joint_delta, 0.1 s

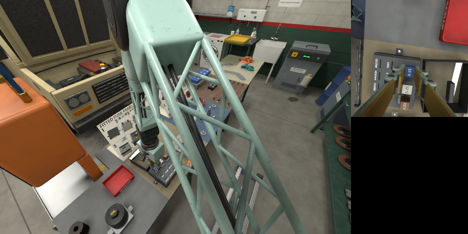R joints -65 49 116 -1 14 66, 320 618 72, 0 0 -100, 0 100 0, 27. Torso joints 295. Camera 48 260 871, 60 44 -67, 59 -80 0

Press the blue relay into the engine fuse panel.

R500499500501502499473
